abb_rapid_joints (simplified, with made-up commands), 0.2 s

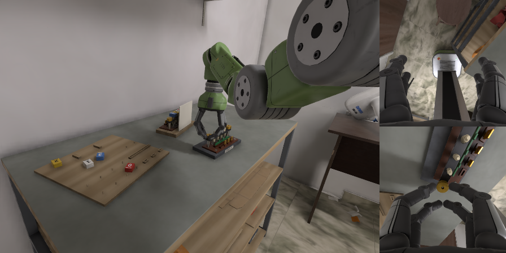R joints 71 -23 69 58 127 142 -119, 211 -532 75, 1 12 -99, -99 12 0, 21, tips 19 -18 145, 18 19 146, -18 8 143, -18 -9 143. L joints -18 -22 84 56 105 165 -148, 452 78 190, 0 0 -100, 0 -100 0, 126, tips 18 74 147, 18 -74 147, -18 -74 147, -18 74 147. Torso joints 805. Base. Camera 190 102 357, 13 -92 -37, -99 -16 6
T_ROB_R: MoveAbsJ [70.8,-23.1,69.1,58.0,127.4,142.5,-118.8], v10, fine, tool0;
T_ROB_R: g_MoveTo 21.1;
T_ROB_R: Set_thumb [19.0,-18.1,145.5];
T_ROB_R: Set_index [18.4,19.0,146.1];
T_ROB_R: Set_middle [-18.4,7.9,142.6];
T_ROB_R: Set_ring [-18.4,-8.5,142.5];
T_ROB_L: MoveAbsJ [-17.7,-21.8,84.2,55.8,104.7,165.0,-147.6], v10, fine, tool0;
T_ROB_L: g_MoveTo 126.1;
T_ROB_L: Set_thumb [18.4,74.0,146.6];
T_ROB_L: Set_index [18.4,-74.1,146.5];
T_ROB_L: Set_middle [-18.4,-74.1,146.5];
T_ROB_L: Set_ring [-18.4,74.1,146.5];
Set_torso [805.1];
Set_base [0.0,0.0,0.0];

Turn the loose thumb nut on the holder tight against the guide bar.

T_ROB_R: MoveAbsJ [69.7,-25.1,75.3,51.5,126.5,139.1,-145.3], v150, fine, tool0;
T_ROB_R: g_MoveTo 23.5;
T_ROB_R: Set_thumb [19.0,-19.1,146.4];
T_ROB_R: Set_index [18.4,19.6,146.0];
T_ROB_R: Set_middle [-18.4,17.3,145.7];
T_ROB_R: Set_ring [-18.4,-17.9,145.7];
T_ROB_L: MoveAbsJ [-17.6,-21.7,84.2,55.8,104.8,165.0,-147.6], v10, fine, tool0;
Set_base [0.0,0.1,0.0];
